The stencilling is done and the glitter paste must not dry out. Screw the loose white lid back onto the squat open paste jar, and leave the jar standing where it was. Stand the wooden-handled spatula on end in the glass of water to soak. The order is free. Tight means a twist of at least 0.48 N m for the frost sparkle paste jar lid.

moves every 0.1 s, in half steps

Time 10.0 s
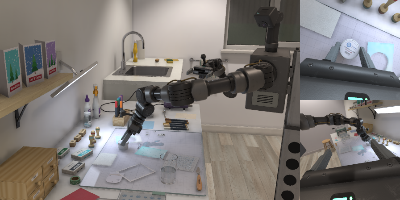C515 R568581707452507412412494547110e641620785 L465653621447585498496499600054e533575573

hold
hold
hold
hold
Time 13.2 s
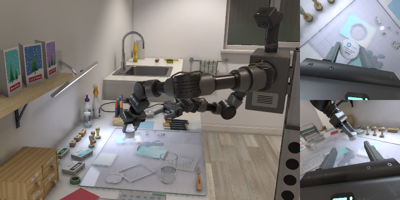C515 R512630660426510434433500575076e621640727 L474640630475585546588500548054e537564559

R422554441500514500500e440458471 L547480541500458500500
R422548441500510500500e430446464 L548482543501458498500
R426534446500508500500e426438459 L547482544501458498500
R434522454e433436456 L547484541500460500500
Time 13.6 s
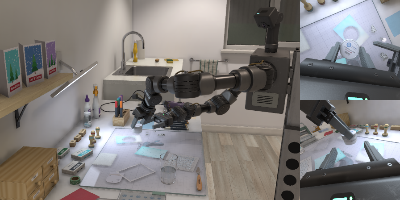C515 R498639648422510439439500579076e608630720 L483636638463585538571500571054e537563559

R449510465e448444460 L543486536500464500500
R462502477e462454467 L536488532500470500500
R481500489e479472482 L523492519500480500500
R492498497e492488494
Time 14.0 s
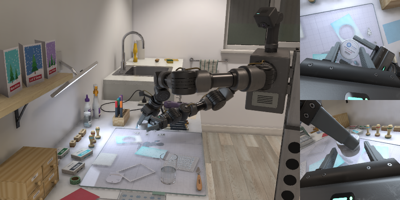C515 R490641642421510440439500580076e600621714 L490634644455584529554500584054e534562565

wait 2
R500500500 L500500500
hold
R500500500500500500460
R500498500500500500460
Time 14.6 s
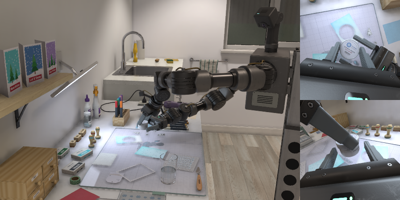C515 R490641642421510440440500580076e599621714 L490634644455585529554500584054e534562565

R500498500500500500460
hold
R502500501500500500460
R502500501500500500460
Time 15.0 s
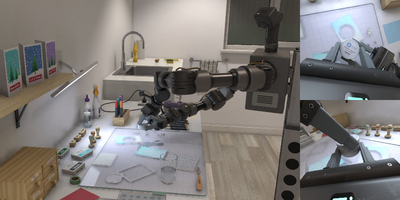C515 R490640642421510440439500580050e599621714 L490634644455584529554500584054e534562565

R500500500500500500490
R500500500500500500490
R499500502500500500490
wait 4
L500500500500500500514
hold
hold
